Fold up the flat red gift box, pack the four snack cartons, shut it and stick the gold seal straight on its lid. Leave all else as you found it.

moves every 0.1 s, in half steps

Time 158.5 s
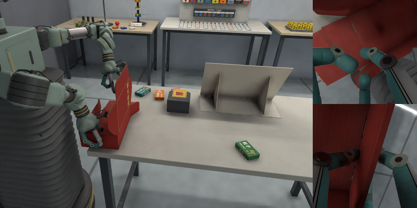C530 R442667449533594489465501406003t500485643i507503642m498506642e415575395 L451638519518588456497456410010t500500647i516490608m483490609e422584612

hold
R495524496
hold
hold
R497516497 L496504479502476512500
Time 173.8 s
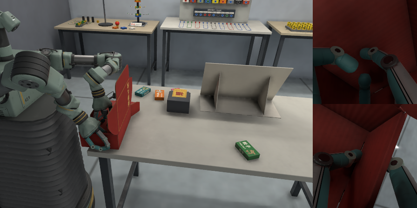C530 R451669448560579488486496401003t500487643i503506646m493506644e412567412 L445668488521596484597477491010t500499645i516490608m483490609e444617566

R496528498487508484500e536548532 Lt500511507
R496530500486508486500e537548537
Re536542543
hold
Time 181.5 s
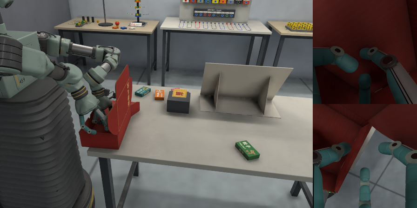C530 R447643446539592495489500401052t500465647i529517647m471517646e405550394 L445668488521596484597477491010t500499646i516490608m483490609e442609567

R479508472503502525500
R483508473503500523500
R485512479502500520500
R489518485500500515500
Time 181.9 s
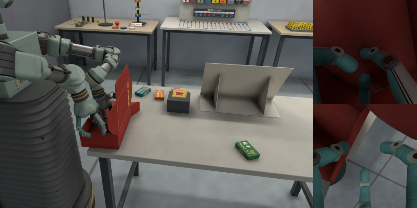C530 R444645442526596497489500401055t500464647i531518647m470518647e403552389 L445668488521596484597477491010t500500645i516490608m483490609e442609567

R492522492 Lt500514508
R497524497e509526495
R500524500e508532490
R501524498e508536490
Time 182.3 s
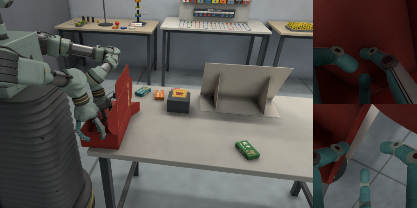C530 R443649442524597497489499401055t500464647i531518647m470518647e404556388 L445668488521596484597477491011t500499645i516490608m483490609e442609567

R501524498
R500522500
R499520497
hold
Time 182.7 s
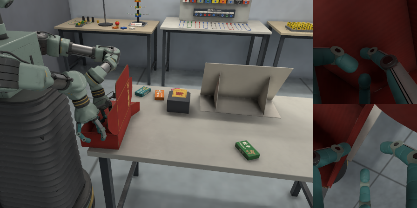C530 R443650442525597498489501401053t500467645i531518647m470518647e404559387 L445668488521596484597477491010t500500646i516490608m483490609e442609567

R500516496t500497502
hold
Rt500496502 Lt500513507
Rt500496503
Rt500495503
hold
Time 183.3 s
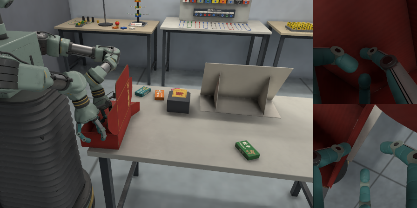C530 R443650442525597498489501401053t500467646i531518647m470518647e404560387 L445668488521596484597477491010t500499646i516490608m483490609e442609567

R499506493t500494503
R499486493
R495466485502500501500t500494502
R492452477511496500500t500495501
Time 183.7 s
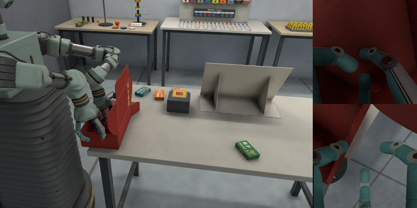C530 R443648441524597499489502401057t500461648i531518647m470518647e403558386 L446668488521596484597478491011t500498645i516490608m483490609e442609567

R486446466521494496500t500500499
R480450455530492495500t500503499 Lt500515508
R478456448535492495500t500504499
R480462444537490494500t500503499 Lt500515508
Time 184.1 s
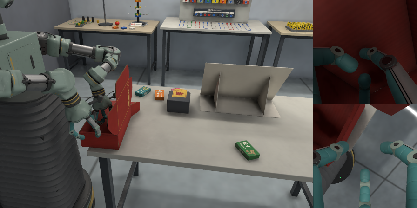C530 R440640435526596513493516402056t500463647i531518647m470518647e389559372 L445668488521596484597477491011t500499646i516490608m483490609e442609567

R484470454530492495500
R490482472 Lt500515507
R498492490509498499500 Lt500516507
hold
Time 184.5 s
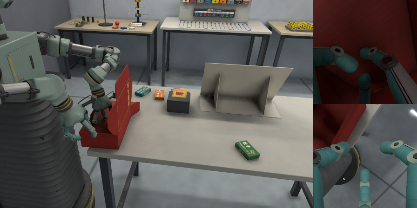C530 R438636430528592528497529404054t500465647i531518647m470518647e376564364 L445668488521596484597477491010t500499646i516490608m483490609e442609567

Lt500515507
hold
Lt500515508
Rt500510502i497499502m503498502
Rt500531501i495499506m506496506
R500498500t500550494i490498508m510494508
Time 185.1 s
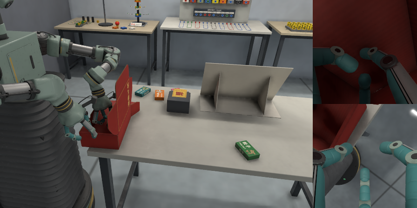C530 R438636430528592528497530405046t500475649i529518649m471517649e376564363 L445668488521596484597477491010t500499646i516490608m483490609e442609567

Rt500554485i482494505m512492506
Rt500539484i487496503m511493503
Rm508495501
Rt500507495i495498500m504498500
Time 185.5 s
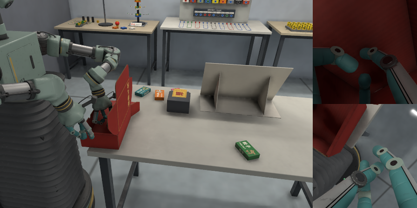C530 R438636430528592528497530405031t500528635i516514655m482510656e376564363 L445668488521596484597478491010t500499646i516490608m483490609e442609567

Rt500499500i495497497m504498496
Rt500489507i495494486m509495484
Rt500477513i499495467m504498467
Rt500476512i506499459m496503460
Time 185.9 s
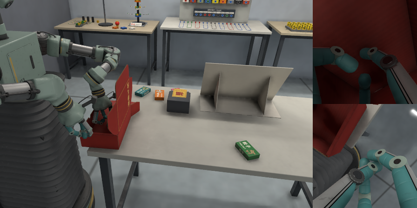C530 R438636430528592528497530405010t500521639i507506642m493503641e376564363 L445668488521596484597478491010t500499646i516490608m483490609e442609567

Rt500483507i509503467m491506468 Lt500514507
Rt500485507
Rt500492503i503503496m497503496
Rt500495501i501501497m499501498
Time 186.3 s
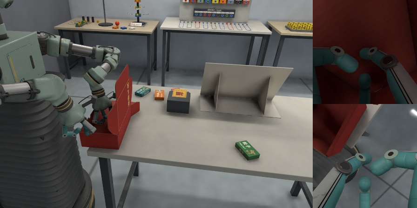C530 R438636430528592528497530405011t500504646i516509610m484509610e376564363 L445668488521596484597477491010t500499645i516490608m483490609e442609567

L495522502500500504500
L494492510498502506500
L494454519
L498418532494504504500t500513507
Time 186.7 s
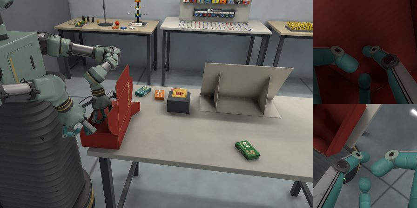C530 R439637429527592528497530405009t500500647i516509608m484509609e376564363 L445667489519597483597480491016t500509651i516490608m483490609e441608568

R497496507500504500500 L499394545492508499500t500498500
R497496533503528508500 L498398573488516493500t500490495
R501498561506554518500e563478541 L502416600485524483500
R506500585510574524500e588474560 L508430622483530478500t500492496
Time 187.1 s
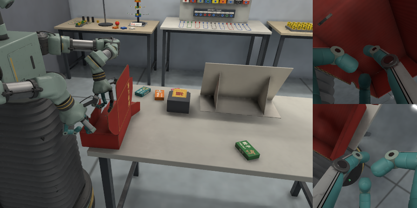C530 R439637433527593526484531406009t500500647i516509608m484509609e380563366 L445651499520595476596476485012t500504649i516490608m483490609e439599583

R508500594512582524500 L512442633483534473500t500496498
R508498594512584524500 L517454635484536470500
R505500591510586522500 L522470635486538466500
R506498589510588522500 L531486634488536462500
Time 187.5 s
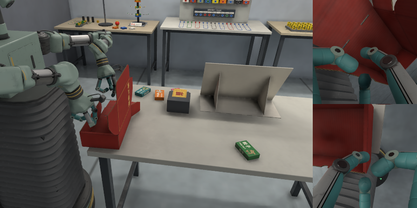C530 R441637448525595519439531427009t500500647i516509608m484509609e395560377 L449642521529588462585458469010t500500647i516490608m483490609e421596612

R504502588509588519500 L540500627489534463500
R507512587510588517500e578506589 L561520603489522469500
R509530584511584515500e573518589 L579538572489510480500
R511554567511570511500e563540572 L593554537488498493500
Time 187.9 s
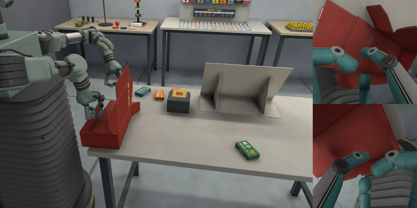C530 R442639463523597512409525468009t500500647i516509608m484509609e408560392 L458644539538579451571442461010t500500647i516490608m483490609e401597628

R512576550511556509500 L599562513487490499500
R509590536510544506500 L599564496488486504500
R507594529509540504500 L596558488490486504500e553536457
R506592528507534503500 L584540470492488503500e560530449
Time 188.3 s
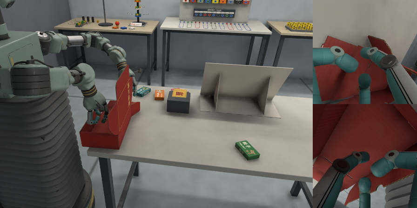C530 R444651470521597512403522495009t500500647i516509608m484509609e417571400 L473654540540576448573440468010t500500647i516490608m483490609e406603624

R505586524506530502500 L568520450
R502572516506520502500 L550504432497496503500
R500556506 L534500423496496505500
R497544501 L514500426492496510500
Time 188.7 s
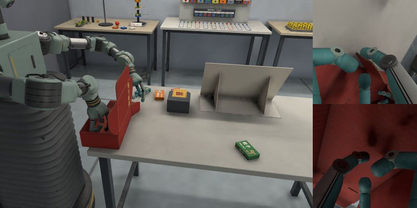C530 R445666474521597511403520513009t500500647i516509608m484509609e420582404 L486658531540575447576441474010t500500647i516490608m483490609e416607615

R498536499 L496502431490494513500
R498524499 L478502450490494513500
Rt500498502 L467500469491496511500
L458498496
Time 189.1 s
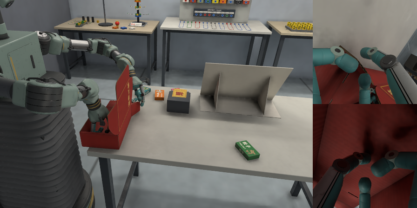C530 R446669474523597512403521513011t500503644i516509608m484509609e420585404 L484659522537575445581445479010t500500647i516490608m483490609e420609610

L452494517
Rt500496503 L442492524500498500500
Rt500495504 L435492521503498499500
Rt500494504 L430492508503498497500
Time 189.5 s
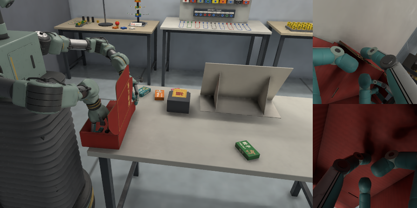C530 R446669474523597512403521513011t500503644i516509608m484509609e420585404 L475658524536575444582446480010t500500647i516490608m483490609e415609615

Rt500493505 L431494495506498496500
Rt500493505 L433494483506498496500
Rt500492505 L438496472506498496500e504504495
Rt500492505 L443496459506498496500t500499499e518506482
